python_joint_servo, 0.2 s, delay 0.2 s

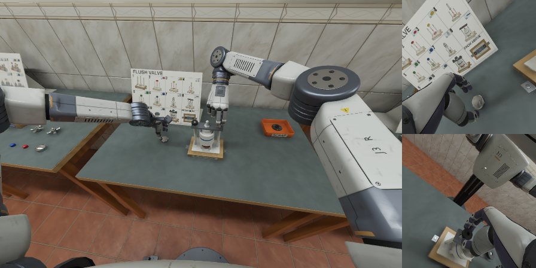R joints 103 4 -107 45 137 -114 -131, 560 -51 196, 0 0 -100, -100 9 0, 22, tips 15 27 124, 24 64 125, 6 64 125, -10 43 56, -22 42 51. L joints 111 44 -133 101 60 -40 72, 614 229 55, 0 0 -100, -100 8 0, 51, tips 15 -14 124, 23 -80 125, 7 -81 125, -10 -40 66, -21 -39 60. Torso joints 607. Base. Head 3 45. Camera 131 5 542, 71 4 -70, 6 -100 0
right.servo_j([1.790, 0.070, -1.869, 0.781, 2.396, -1.986, -2.284])
right.gripper.move(0.022)
right.move_thumb(0.015, 0.027, 0.124)
right.move_index(0.024, 0.064, 0.125)
right.move_middle(0.006, 0.064, 0.125)
right.move_ring(-0.010, 0.043, 0.056)
right.move_little(-0.022, 0.042, 0.051)
left.servo_j([1.935, 0.763, -2.321, 1.766, 1.045, -0.694, 1.255])
left.gripper.move(0.051)
left.move_thumb(0.015, -0.014, 0.124)
left.move_index(0.023, -0.080, 0.125)
left.move_middle(0.007, -0.081, 0.125)
left.move_ring(-0.010, -0.040, 0.066)
left.move_little(-0.021, -0.039, 0.060)
torso.move(0.607)
base.move(0.000, 0.000, 0.000)
head.move(0.056, 0.781)

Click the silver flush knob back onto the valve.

right.servo_j([1.778, 0.163, -1.867, 0.877, 2.466, -1.814, -2.023])
right.gripper.move(0.006)
right.move_thumb(0.015, 0.035, 0.122)
right.move_index(0.023, 0.060, 0.124)
right.move_middle(0.006, 0.059, 0.123)
left.servo_j([1.760, 0.796, -2.185, 1.737, 0.931, -0.734, 1.256])
left.gripper.move(0.041)
left.move_thumb(0.015, -0.020, 0.124)
left.move_index(0.023, -0.075, 0.125)
left.move_middle(0.007, -0.076, 0.125)
left.move_little(-0.021, -0.040, 0.059)
head.move(0.054, 0.781)
